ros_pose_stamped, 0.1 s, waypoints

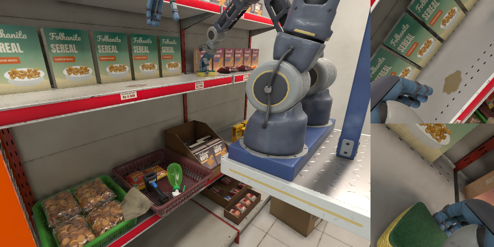R 760 -258 1214, 0 0 -100, 92 -39 0, 43, tips 13 14 104, 18 69 105, 3 72 105, -11 73 102. L 526 200 1399, 0 0 -100, -100 0 0, 81, tips 13 10 103, 18 -89 104, 3 -89 105, -11 -90 102. Camera 26 607 1281, 69 -65 -31, -69 -72 -4
right_pose: {position: {x: 0.7602, y: -0.2576, z: 1.2142}, orientation: {x: -0.834, y: -0.552, z: 0.001, w: 0.000}}
right_gripper: {position: 0.0433}
right_thumb: {thumb_x: 0.0133, thumb_y: 0.0143, thumb_z: 0.1045}
right_index: {index_x: 0.0177, index_y: 0.0685, index_z: 0.1051}
right_middle: {middle_x: 0.0034, middle_y: 0.0719, middle_z: 0.1046}
right_ring: {ring_x: -0.0105, ring_y: 0.0728, ring_z: 0.1023}
left_pose: {position: {x: 0.5257, y: 0.2001, z: 1.3987}, orientation: {x: 0.707, y: -0.707, z: -0.001, w: 0.001}}
left_gripper: {position: 0.0806}
left_thumb: {thumb_x: 0.0126, thumb_y: 0.0103, thumb_z: 0.1033}
left_index: {index_x: 0.0178, index_y: -0.0890, index_z: 0.1043}
left_middle: {middle_x: 0.0034, middle_y: -0.0895, middle_z: 0.1053}
left_ring: {ring_x: -0.0106, ring_y: -0.0901, ring_z: 0.1021}

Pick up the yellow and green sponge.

right_pose: {position: {x: 0.7604, y: -0.2577, z: 1.2181}, orientation: {x: -0.836, y: -0.548, z: 0.000, w: 0.000}}
right_gripper: {position: 0.0188}
right_thumb: {thumb_x: 0.0139, thumb_y: 0.0303, thumb_z: 0.1018}
right_index: {index_x: 0.0177, index_y: 0.0580, index_z: 0.1040}
right_middle: {middle_x: 0.0034, middle_y: 0.0662, middle_z: 0.1050}
right_ring: {ring_x: -0.0105, ring_y: 0.0672, ring_z: 0.1023}
left_pose: {position: {x: 0.5253, y: 0.2000, z: 1.3985}, orientation: {x: 0.707, y: -0.707, z: 0.000, w: 0.000}}
